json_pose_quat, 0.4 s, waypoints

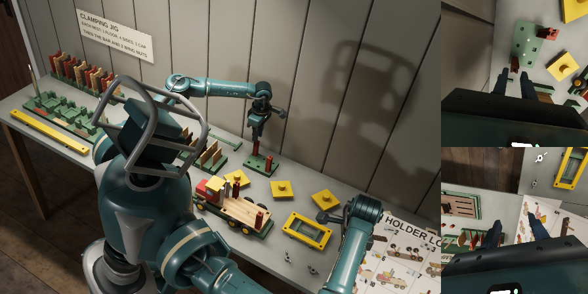R 389 -401 1043, 1 0 -100, 69 72 1, 56. L 585 211 919, 0 0 -100, -91 -41 0, 26. Base. Camera -234 -693 1983, 43 59 -68, 83 -55 4
{"right": {"position": [0.389, -0.401, 1.043], "rotation": [0.004, 0.374, 0.928, 0.003], "gripper": 0.056}, "left": {"position": [0.585, 0.211, 0.919], "rotation": [0.002, 0.840, -0.542, 0.001], "gripper": 0.026}, "base": [0.000, 0.000, 0.000]}

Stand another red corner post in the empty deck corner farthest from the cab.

{"left": {"position": [0.585, 0.210, 0.882], "rotation": [0.002, 0.841, -0.542, 0.001]}}
